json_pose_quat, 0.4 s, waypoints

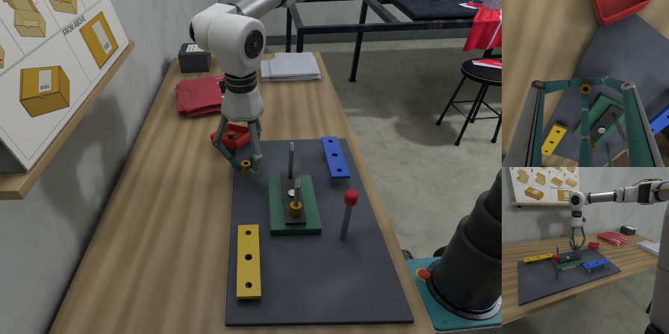R 607 -113 50, 0 0 -100, -100 10 0, 17, tips 0 -15 198, 13 7 199, -13 7 199. Camera 625 473 542, -4 -77 -64, -100 8 -4
{"arm": {"position": [0.607, -0.113, 0.050], "rotation": [0.002, -0.672, 0.741, 0.000], "gripper": 0.017, "thumb": [0.000, -0.015, 0.198], "index": [0.013, 0.007, 0.199], "middle": [-0.013, 0.007, 0.199]}}

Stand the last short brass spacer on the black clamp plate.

{"arm": {"position": [0.581, -0.102, 0.151], "rotation": [0.002, -0.672, 0.740, 0.000], "gripper": 0.002, "thumb": [0.000, -0.010, 0.197], "index": [0.004, 0.002, 0.196], "middle": [-0.005, 0.003, 0.196]}}
